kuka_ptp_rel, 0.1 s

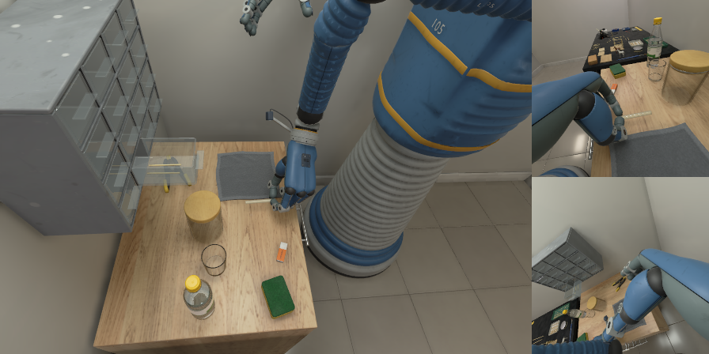R joints 153 1 3 137 138 -38 -83, 586 -85 1243, 14 84 -53, 88 -36 -33, 154, tips 26 -17 196, 37 167 199, 7 168 200, -22 168 194. L joints 97 -7 19 98 82 60 33, 584 254 801, 37 5 -93, 15 -99 0, 0, tips 29 -59 176, 33 -88 178, 11 -71 106, -18 -67 95. Torso joints 432. Camera 709 744 1558, -11 -61 -78, -99 9 8

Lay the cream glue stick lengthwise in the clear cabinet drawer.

L: PTP_REL {A1 0.59, A2 0.09, A3 0.15, A4 0.55, A5 0.13, A6 0.06, A7 -0.04}
